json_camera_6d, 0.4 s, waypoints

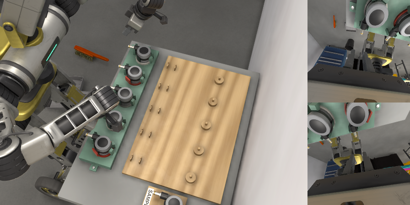R -230 59 1175, -47 32 82, -31 81 -50, 24. L -99 -274 1382, -47 32 82, -32 81 -50, 24. Base. Camera 1174, 0 -53 -85
{"right": {"position": [-0.230, 0.059, 1.175], "rotation": [0.823, 0.494, 0.279, -0.314, 0.806, -0.501], "gripper": 0.024}, "left": {"position": [-0.099, -0.274, 1.382], "rotation": [0.823, 0.497, 0.276, -0.320, 0.806, -0.498], "gripper": 0.024}, "base": [0.000, 0.000, 0.000]}

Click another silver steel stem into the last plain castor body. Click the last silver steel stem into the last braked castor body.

{"done": true}
